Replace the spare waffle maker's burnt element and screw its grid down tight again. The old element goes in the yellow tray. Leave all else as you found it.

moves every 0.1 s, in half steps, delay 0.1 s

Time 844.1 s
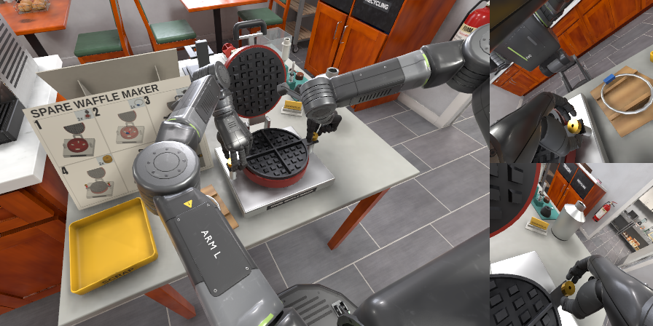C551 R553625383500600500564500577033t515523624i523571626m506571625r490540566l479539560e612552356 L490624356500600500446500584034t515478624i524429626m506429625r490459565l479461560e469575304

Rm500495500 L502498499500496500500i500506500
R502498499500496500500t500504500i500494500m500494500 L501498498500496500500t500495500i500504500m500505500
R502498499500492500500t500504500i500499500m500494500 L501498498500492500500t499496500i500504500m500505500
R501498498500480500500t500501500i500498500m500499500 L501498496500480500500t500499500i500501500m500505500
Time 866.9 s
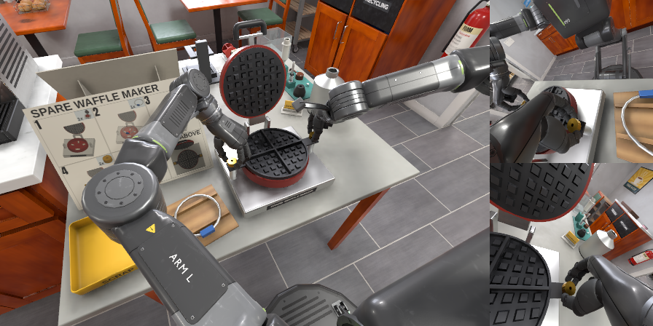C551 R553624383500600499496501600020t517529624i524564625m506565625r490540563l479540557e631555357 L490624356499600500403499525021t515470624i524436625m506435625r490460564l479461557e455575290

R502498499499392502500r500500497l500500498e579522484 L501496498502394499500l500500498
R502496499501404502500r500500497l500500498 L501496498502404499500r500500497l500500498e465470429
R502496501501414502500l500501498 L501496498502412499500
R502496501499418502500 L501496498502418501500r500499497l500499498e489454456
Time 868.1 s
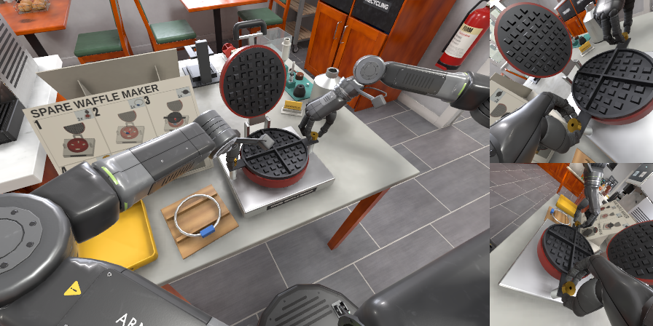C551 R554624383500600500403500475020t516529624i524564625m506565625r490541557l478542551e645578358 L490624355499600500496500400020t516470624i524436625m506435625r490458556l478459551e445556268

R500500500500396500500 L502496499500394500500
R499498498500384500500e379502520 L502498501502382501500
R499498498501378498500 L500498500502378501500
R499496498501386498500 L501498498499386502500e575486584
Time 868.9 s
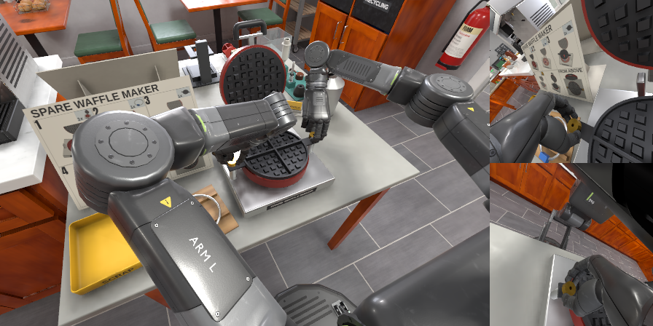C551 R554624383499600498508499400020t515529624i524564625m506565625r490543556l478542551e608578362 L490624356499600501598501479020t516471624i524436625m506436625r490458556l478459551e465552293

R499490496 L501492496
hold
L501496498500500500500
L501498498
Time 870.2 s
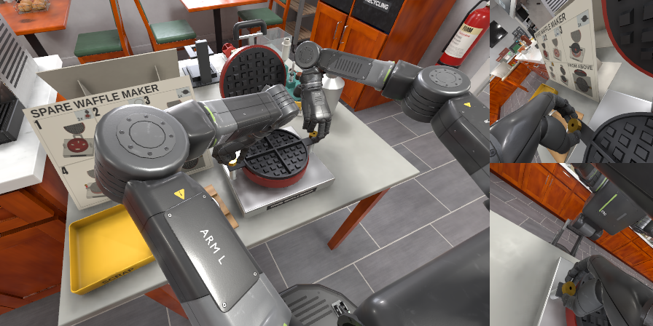C551 R553623383501600500523499403020t515529624i524564625m506565625r490543556l478542551e604574361 L490623356499600500600501493020t516471624i524436625m506436625r490458556l478459551e468552296

R503466490500504500500e505470495 L504468491500502500500
R508468469502526501500e545468502 L513468473500516500500
R518488447500552500500e592480506 L525484451500532500500
R527500429500572500500e628488503 L539502430500546500500
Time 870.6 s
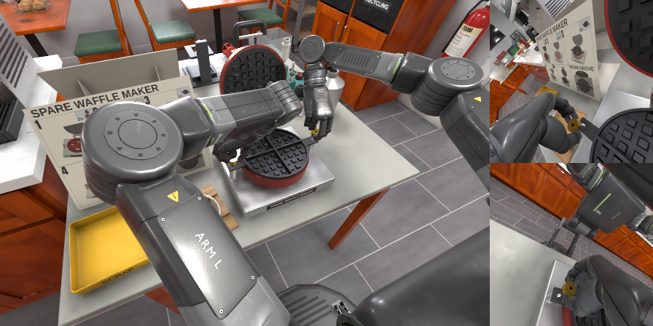C551 R554619380501600500512500401020t515529624i524563625m506565625r490543556l478542551e607569361 L492619353499600500599501486020t516471624i524436625m506436625r490458556l478459551e467550294

R529512421499582502500e638494495 L546516419500556500500
R524526424499588502500e636506486 L542532426500558500500
R521542435498588501500e619508480 L531546444501554498500
R515558450498584501500 L520560462499548498500
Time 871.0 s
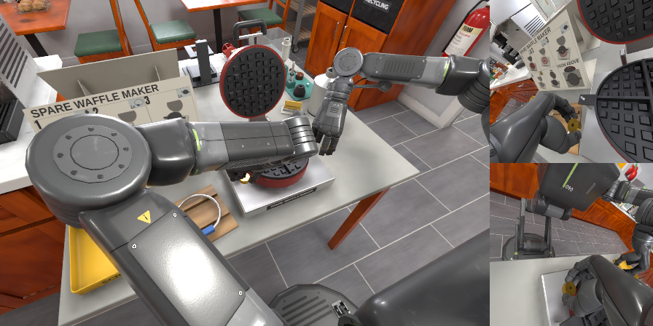C551 R559622365501600501458501409020t515529624i524563625m506565625r490543556l478542551e633567360 L500623339499600501587501451020t516471624i524436625m506436625r490458556l478459551e461548286

R511566466499578502500 L513566473498544499500
R507560475499564502500 L509556482498534499500
R505546483499548502500 L505542487500524500500
R503532490499526502500e519502492 L502528492
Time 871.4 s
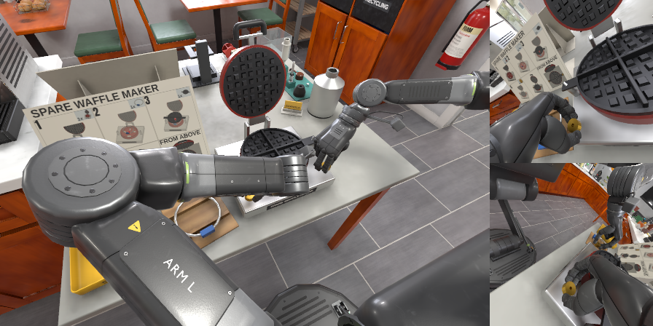C551 R561635359501600500420500439020t515529624i524563625m506565625r490543556l478542551e649570356 L502635334499600499571500429020t516471624i524436625m506436625r490458556l478459551e456555284

R501522496e507502498 L501520496500504500500
R501512498
hold
L501498498
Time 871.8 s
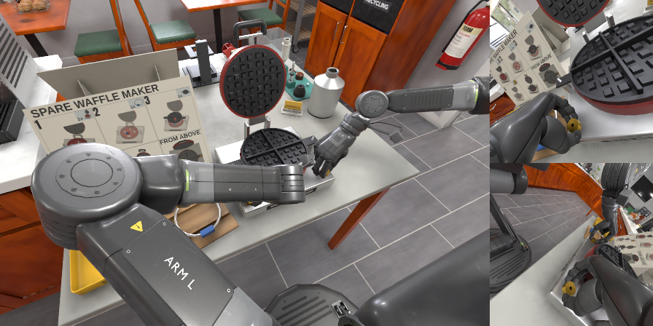C551 R561639358500600499416500446020t515529624i524563625m506565625r490543556l478542551e652571355 L503639333499600499568500427020t516471624i524436625m506436625r490458556l478459551e455558285

hold
hold
Rt500508498i499496499m500496499 Lt501492498i499504499m500505498
Rt499500500i500499500m500499500 L499498498t500501500i500501500m500501500
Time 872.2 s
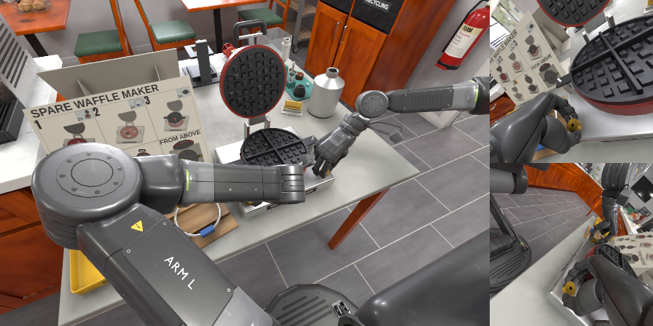C551 R561639358500600500416500445020t515529624i524563625m506565625r490543556l478542551e652571355 L503639333499600499568500427020t516471624i524436625m506436625r490458556l478459551e455558285

Rt500499500i500501500m500501500 Li500499500m500499500
Rt500499500i500502500m500502500 Lt500501500i500498500m500498500
Rt500499500i500503500m500502500 Lt500501500i500497500m500497500
Rt500498500i500503500m500503500 Lt500502500i500497500m500497500
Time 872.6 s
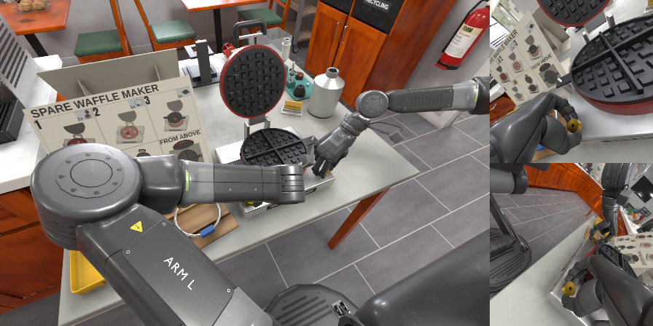C551 R561639358500600500416500445024t515527624i524565625m506567625r490543556l478542551e652571355 L503639333499600499568500427024t516473624i524435625m506434625r490458556l478459551e455558285

Rt500495500i500505500m500504500r500500503l501498502 Lt500504500i500497500m500497500
Rr500499504l500499503 Lt500503500i500497500m500497500
Rr500498507l501498506 Lt500501500r500502503l501502503
Lr500502506l500502505
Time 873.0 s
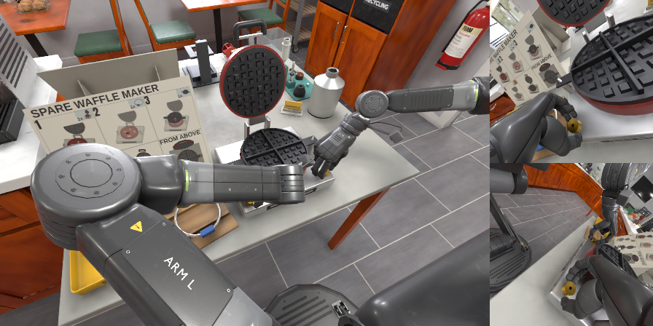C551 R561639358500600500416500445033t515523624i524570625m506571626r490542559l478541553e652571355 L503639333499600499568500427031t516477624i524431625m506430625r490458556l478459551e455558285

Ri500501500r500500504l500500503 Lt499500500i500499500l500501504
Rr500500502l500500502 Ll500501502
R498486499r500500502l500500502 L499488498r500500502l500500502
R494468498 L495470497r500500502
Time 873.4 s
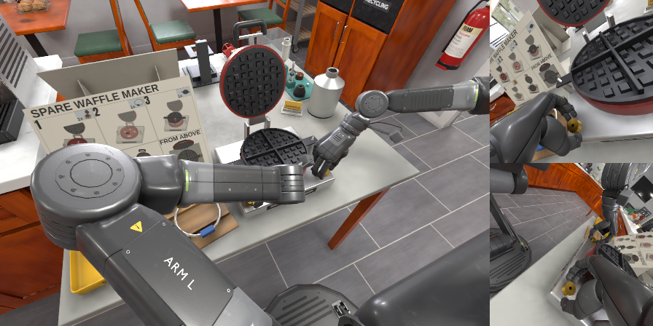C551 R561639358500600500416500445034t514522624i524571625m506571626r490541564l478540558e652571355 L503639333499600499568500427032t515476624i524430625m506430625r490460562l478461555e455558285

R487444501 L486446496
R479422503r500499501 L473424493r500500502l501500502e481458445
R465414507500508500500e475460502 L451422489r500500502e468462423
R452422510500520500500e467456502 L424438482e453484403
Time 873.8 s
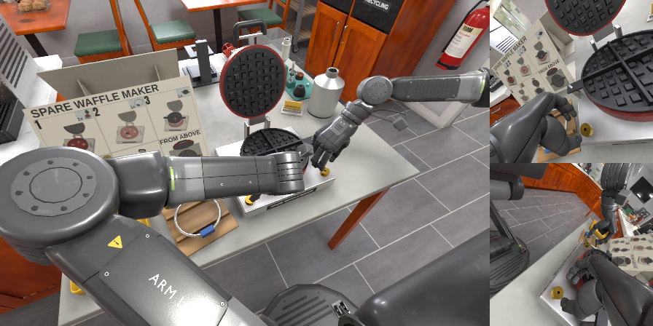C551 R558627359500600500416499446034t515522624i524571625m506571626r490540566l479540559e651568355 L499628333499600500568500427032t515476624i524430625m506430625r490460564l479461558e453553279

R438444515500538500500e465456501 L404462479r500500502l500500502e446514397
R427464518499556502500e461452500 L396484479e447528395
R418480522499568502500e450442495 L408494482e461530413
R413490523501574502500e432426490 L429498486502500501500e476524434
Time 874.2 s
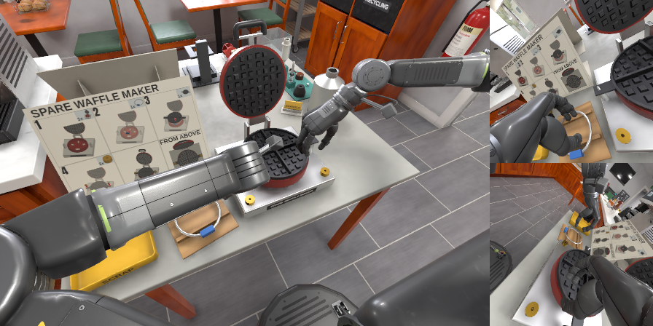C551 R545617363499600499404499472034t515522624i524571625m506571626r490540566l479540559e644559355 L480621329500600499568500427032t515476624i524430625m506430625r490460566l479461560e444553259

R409498524501576504500e410412480 L457498491
R407498523501576504500
R420508520503564505500
R445526514503544503500e401448468 L502498499
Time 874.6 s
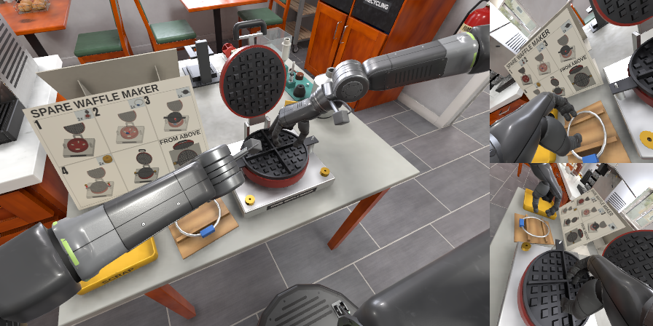C551 R527617367498600500403498523034t515522624i524571625m506571626r490540566l479540559e627542352 L473621328500600500568500427032t515476624i524430625m506430625r490460566l479461560e440557250

R470538511501524502500e437488490
R490540506e469512506
R499526502e489518512
Re496512507
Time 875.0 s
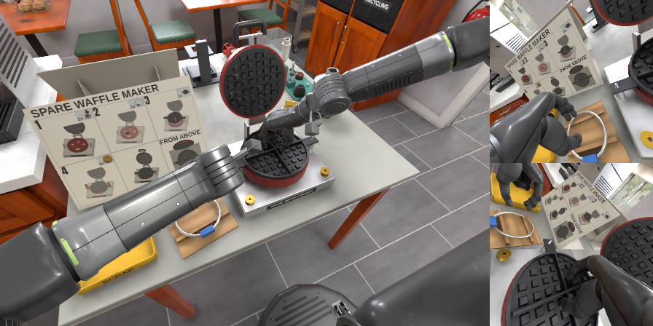C551 R521624369497600500407497537034t515522624i524571625m506571626r490540566l479540559e613537348 L473621328500600500568500427032t515476624i524430625m506430625r490460566l479461560e440556250

Rt501501500
hold
R502502499
hold
hold
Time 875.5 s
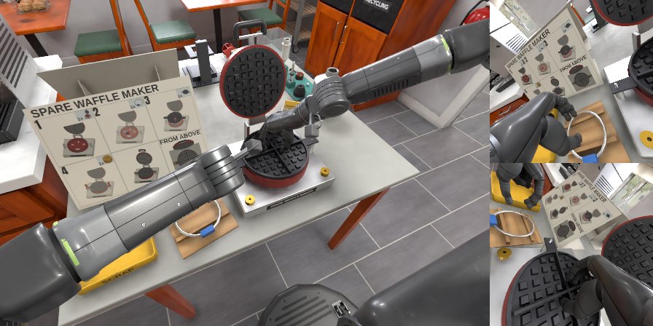C551 R521625369497600501407497537034t514522624i524571625m506571626r490540566l479540559e612538349 L473621328500600500568500427032t515476624i524430625m506430625r490460566l479461560e440557250

hold
L504496501
Rt502502500
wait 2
Rt501503500i500498500m500497500
Rt501505500i500495500m500495500
Rm500495500
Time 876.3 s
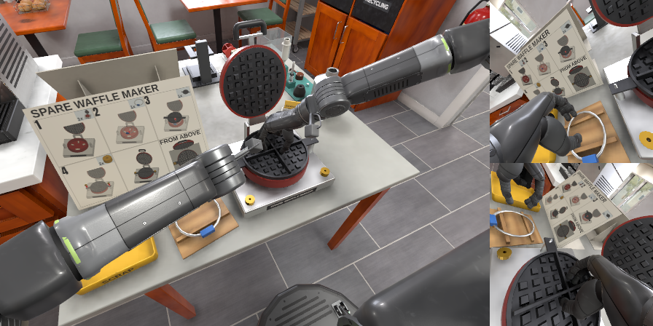C551 R521625369497600501407497537034t515522624i524571625m506571626r490540566l479540559e612538349 L473621328499600500568500427032t515476624i524430625m506430625r490460566l479461560e440556250

Rt500505500i500495500m500494500
Rt500505500i499500500m500494500
Rt500505500m500494500
Rt500505500i500501500m500500499
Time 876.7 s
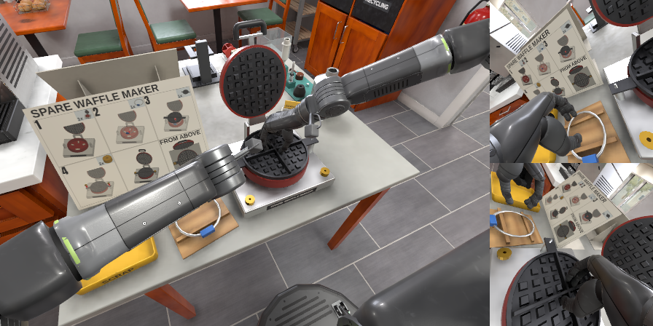C551 R521625369497600501407497537025t515525625i524567626m506564626r490540566l479540559e612538349 L473621328500600500568500427032t515476624i524430625m506430625r490460566l479461560e440556250

Rt500506500
Rt500506500
Rt500507500
Rt500503499i500499500m500499500
Rt501514496i499493499m500493498r500500499l500500499
Rt503524490i498487496m500488495r500500497l500500497
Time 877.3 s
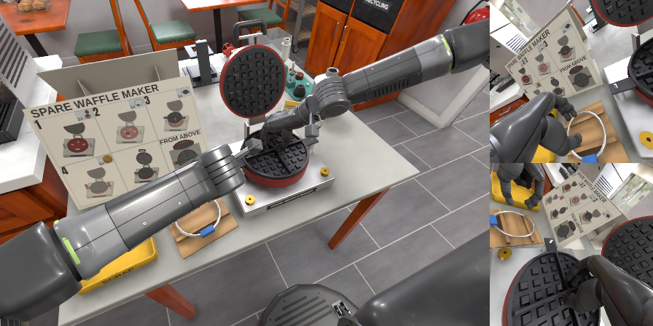C551 R521624369497600501407497537022t515530625i524569626m506565625r490540566l479540559e613538349 L473621328500600500568501427032t515476624i524430625m506430625r490460566l479461560e440556250

Rt504531487i498484495m499485493l501500497
Rr500500497
Rm499485494r500500497l501501498
Rl500500498
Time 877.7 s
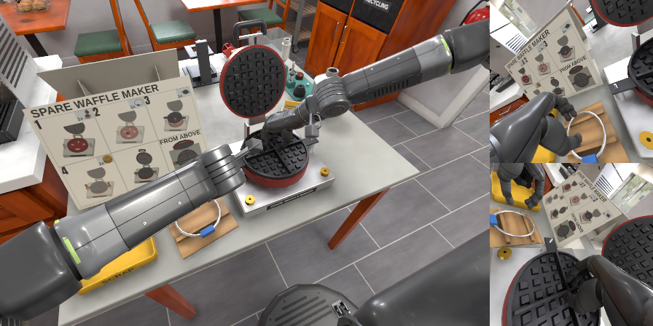C551 R521625369497600501407497537015t514533624i523564625m506563625r490540562l479540556e612538349 L473621328500600500568500427032t515476624i524430625m506430625r490460566l479461560e440556250

Rr500500497l500500498
Rr500500497l500500498
hold
R502496499r500501498l500501498e501504502
R502488499e509506504
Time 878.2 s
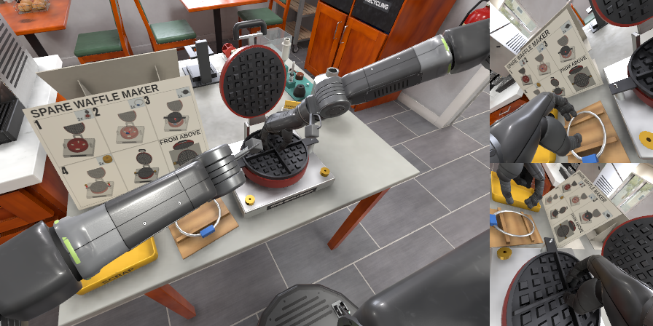C551 R521625369497600501407497537015t514533624i523564625m507562625r490540559l479540553e612538349 L473621328500600500568500427032t515476624i524430625m506430625r490460566l479461560e440556250

R502478499e515508506
R501466498m498486493r499501499l500501499e519506505
R502460499e523510508
R502454499e522514510
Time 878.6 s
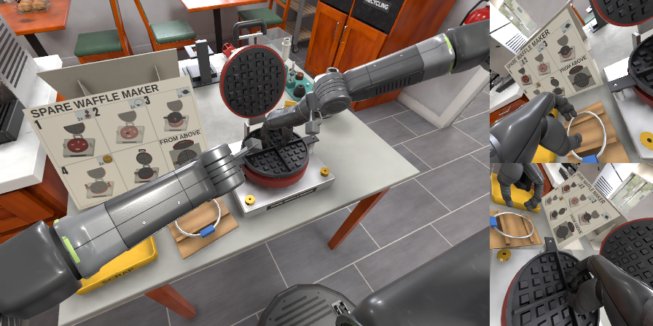C551 R521621369497600501407497537015t515533624i523564625m507562625r490541557l478541552e615539350 L473621328500600500568500427032t515476624i524430625m506430625r490460566l479461560e440557250

R502464499r500501499e520514509
Re509510506
R502490499
hold
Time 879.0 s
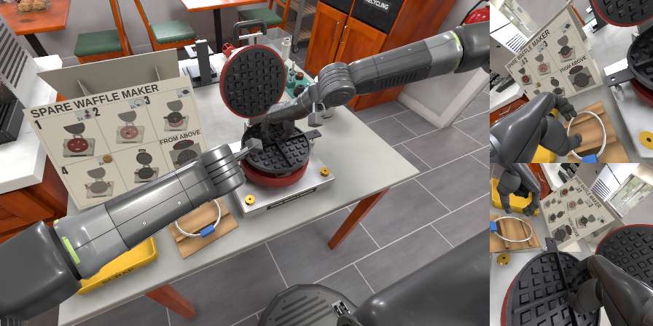C551 R521617369497600501407497537015t515533624i523564625m506562625r490542556l478542551e619541352 L473621328500600500568500427032t515476624i524430625m506430625r490460566l479461560e440556250

hold
L502498499
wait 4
R522494504
R543492509
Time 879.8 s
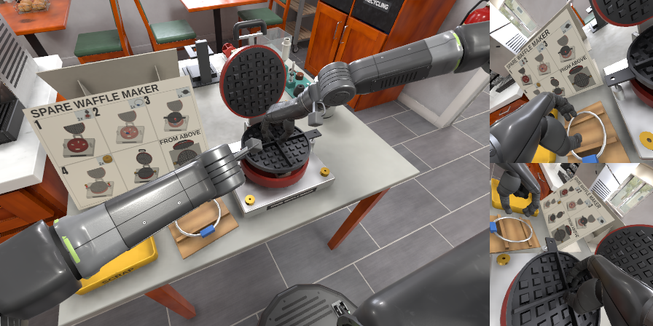C551 R521617369497600501407497537015t515533624i523564625m506562625r490542556l478542551e619542352 L473621328500600500568500427032t515476624i524430625m506430625r490460566l479461560e440556250

R570492518
R583492522
R593494524e593536502
R593492524
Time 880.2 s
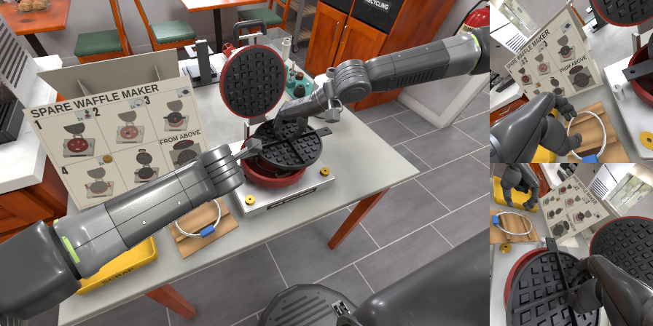C551 R532616373496600501407496537015t515533624i523564625m506562625r490542556l478542551e631544352 L473621328500600500568500427032t515476624i524430625m506430625r490460566l479461560e440556250

R593492524
R593492524
R591492524e578530479
R593494524e573526474
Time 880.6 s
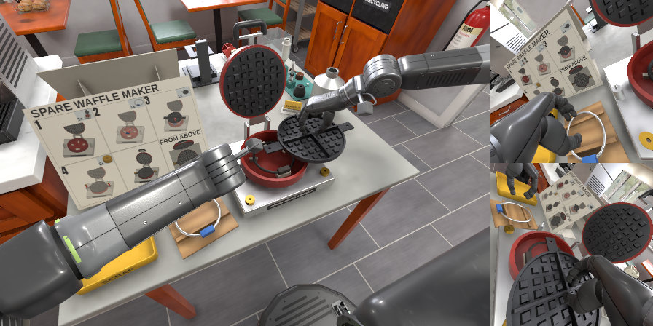C551 R551616378496600501407496537015t515533624i523564625m506562625r490542556l478542551e649551350 L473621328500600500568500427032t515476624i524430625m506430625r490460566l479461560e440557250

R590492526
R591494524501502498500
R590492526
R587492523
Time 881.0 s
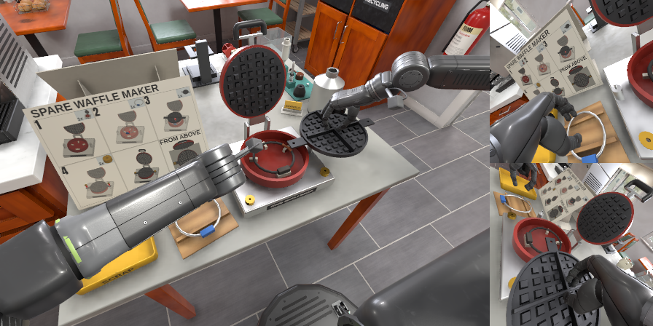C551 R569616383496600501407496537015t515533624i523564625m506562625r490542556l478542551e664558344 L473621328499600500568500427032t515476624i524430625m506430625r490460566l479461560e440556250

R573492519
R554492514e530518479
R530492506e511504490
Re503500497
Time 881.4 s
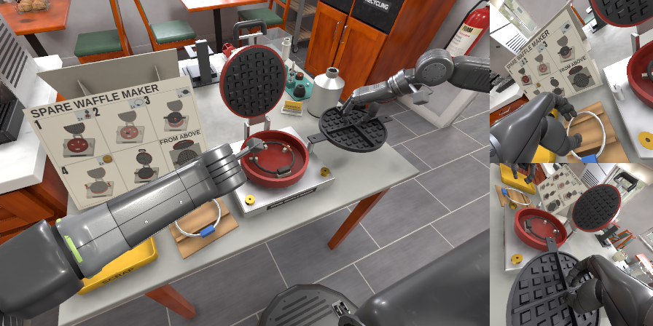C551 R584616388496600501407496538015t515533624i523564625m506562625r490542556l478542551e674564339 L473621328499600500568501427032t515476624i524430625m506430625r490460566l479461560e440556250

hold
hold
hold
hold
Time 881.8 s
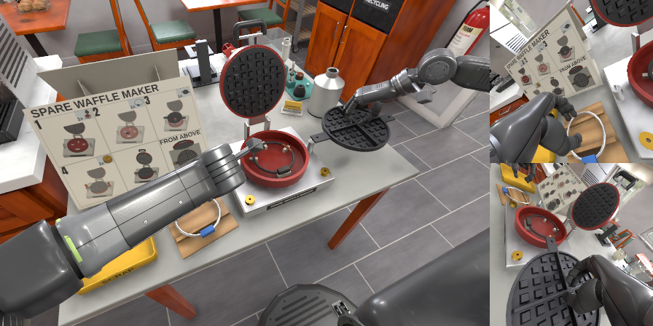C551 R585616388497600501407497538015t515533624i523564625m506562625r490542556l478542551e675564338 L473621328499600500568500427032t515476624i524430625m506430625r490460566l479461560e440557250

hold
R497492497t503528488i500488497m499485493r500501499
hold
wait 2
L517496505500504500500t500498500i500502500m500502500
